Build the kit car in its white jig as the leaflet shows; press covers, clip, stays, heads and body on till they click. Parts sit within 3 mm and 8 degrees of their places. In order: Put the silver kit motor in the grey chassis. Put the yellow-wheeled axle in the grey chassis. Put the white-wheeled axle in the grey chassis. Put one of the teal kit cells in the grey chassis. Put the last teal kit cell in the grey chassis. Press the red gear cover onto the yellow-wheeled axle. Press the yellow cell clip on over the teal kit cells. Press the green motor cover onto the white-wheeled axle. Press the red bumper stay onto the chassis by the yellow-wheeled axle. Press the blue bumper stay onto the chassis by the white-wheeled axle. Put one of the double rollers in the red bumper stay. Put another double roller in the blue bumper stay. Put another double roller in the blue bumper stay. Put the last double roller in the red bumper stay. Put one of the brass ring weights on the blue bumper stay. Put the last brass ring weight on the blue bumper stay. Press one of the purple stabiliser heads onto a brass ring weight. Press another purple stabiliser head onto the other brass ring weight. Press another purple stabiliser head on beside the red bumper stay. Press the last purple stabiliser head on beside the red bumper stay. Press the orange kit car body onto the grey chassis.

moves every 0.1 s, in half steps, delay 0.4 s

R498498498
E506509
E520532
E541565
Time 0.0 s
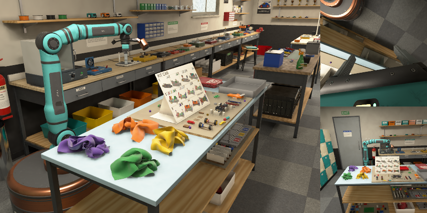C519 R437592747500600500488500599110

E562599
E579626
E588640
E588641
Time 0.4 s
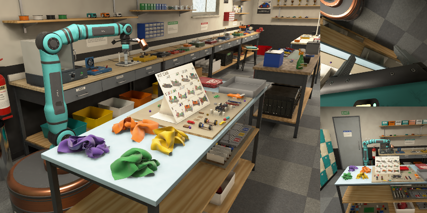C519 R437592747500600500488500599110

E579627
E563601
E540564
hold
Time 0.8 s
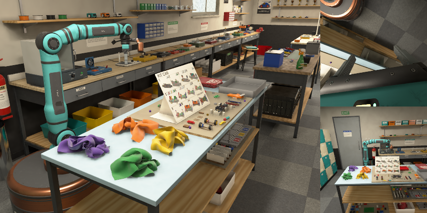C519 R437592747500600500488500599110

hold
hold
hold
hold
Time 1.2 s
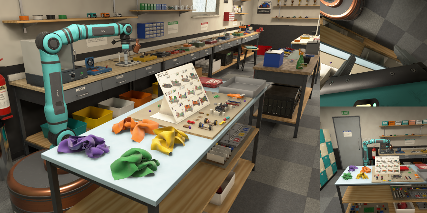C519 R437592747500600500488500599110

hold
R503488494
R512476487
R534462468500500498500
R559452449500502496500
R583446430501502494500
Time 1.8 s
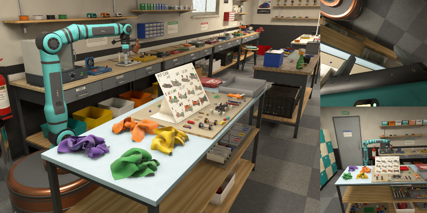C519 R437592747500600500488500599110

R599446419501502492500
R607448412501502492500
R612452406499502490500
R614454404499502490500
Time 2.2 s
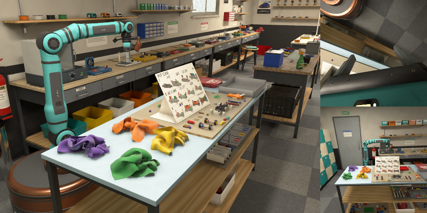C519 R441588744500600500488500599110

R615458404499504490500
R615460404499504492500
R615460403499504492500
R616462403499502490500
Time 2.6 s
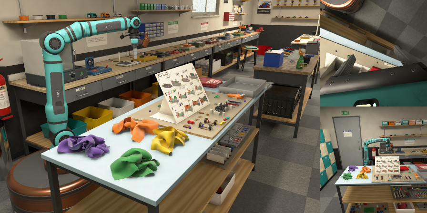C519 R457580731504600501489500599110

R615462404501502490500
R615464404501502490500
R617464404501502490500
R617466404499502490500
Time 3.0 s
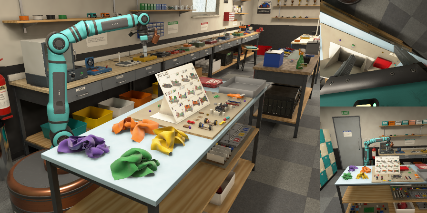C519 R476574717508600501491500600110

R616466405499502490500
R616468405499502492500
R618470405501504492500
R617472404501504490500
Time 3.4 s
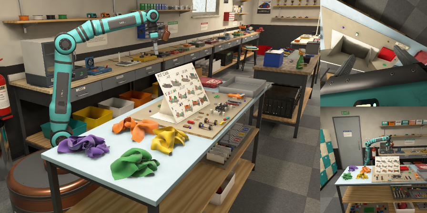C519 R494568702513599501492500600110

R617472404501504490500
R616472403499502490500
R616474405499502490500
R611480410500502492500
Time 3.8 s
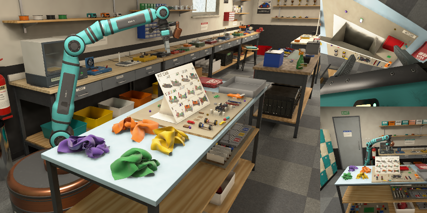C519 R513563687517599501493500600110

R601484417500502492500
R579490434
R556496453
R531500473
